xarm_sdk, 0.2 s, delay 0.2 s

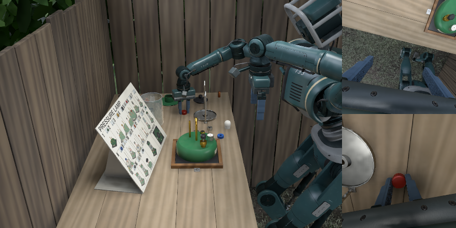R 562 -350 15, 0 0 -100, 96 28 0, 28. L 314 273 332, 0 0 -100, 0 -100 0, 110. Base. Camera 536 1389 881, 5 -89 -45, -100 -3 -4
right.set_servo_cartesian([561.8, -350.5, 14.8, 179.8, 0.2, 106.3])
right.set_gripper_position(220)
left.set_servo_cartesian([314.3, 273.0, 331.7, 180.0, 0.0, 0.0])
left.set_gripper_position(850)
base.move(0.0, 0.0, 0.0)

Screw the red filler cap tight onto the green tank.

right.set_servo_cartesian([548.1, -290.5, 51.1, 179.8, 0.2, 106.3])
right.set_gripper_position(128)
base.move(0.2, -0.2, 0.0)
